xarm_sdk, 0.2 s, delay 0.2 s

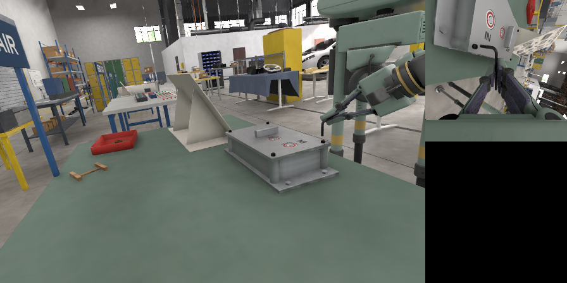R 503 7 988, -2 -86 -52, 2 -52 86, 4. Base. Camera 1071 246 1139, -60 -74 -30, -75 65 -12
arm.set_servo_cartesian([503.0, 6.9, 987.7, 121.0, 1.6, -0.1])
arm.set_gripper_position(28)
base.move(0.0, 0.0, 0.0)

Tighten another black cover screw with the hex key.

arm.set_servo_cartesian([500.3, 3.4, 985.8, 120.7, 1.5, 4.2])
arm.set_gripper_position(0)
